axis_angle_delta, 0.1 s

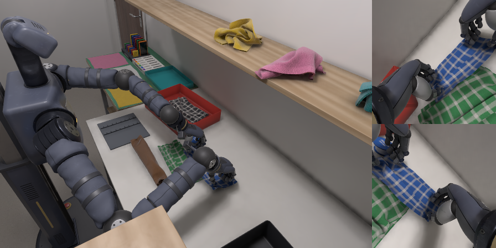R 556 -412 838, 0 0 -100, 97 23 0, 29, tips 15 25 124, 21 69 125, 4 69 125, -13 69 121, -28 71 109. L 551 -239 849, 0 0 -100, -98 18 0, 29, tips 15 -25 124, 21 -69 125, 4 -69 125, -12 -69 121, -28 -71 109. Base. Camera 154 -889 1588, 37 69 -62, 89 -47 1

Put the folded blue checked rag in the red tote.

right position: 0.0 0.0 -0.6; gripper: 2.9; thumb: 0.0 0.1 0.0; index: 0.0 0.0 0.0; middle: 0.0 0.0 0.0; ring: 0.0 0.0 0.0; little: 0.0 -0.1 0.0
left position: 0.0 0.0 -1.0; rotation: -0.08 -0.01 -1.00 1.1; gripper: 2.9; thumb: 0.0 0.0 0.0; index: 0.0 0.0 0.0; middle: 0.0 0.0 0.0; ring: 0.0 0.0 0.0; little: 0.0 0.1 0.0
